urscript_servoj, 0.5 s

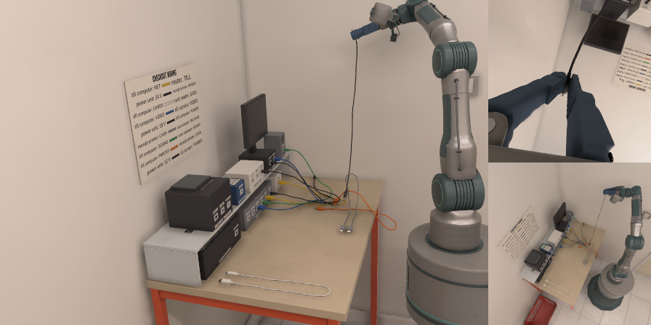R joints 64 7 65 62 75 -64, 454 -381 1471, 94 2 -34, -3 100 0, 8. Torso joints 79. Base. Camera -43 1478 1594, 46 -83 -31, -88 -46 -8
servoj([1.1139, 0.1144, 1.1403, 1.0888, 1.3003, -1.1091])
rq_move(232)
set_torso([0.079])
set_base([0.000, 0.000, 0.0000])

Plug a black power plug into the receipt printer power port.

servoj([1.1138, 0.1080, 1.1501, 1.0899, 1.2978, -1.1122])
rq_move(233)
set_base([0.000, 0.000, 0.0001])
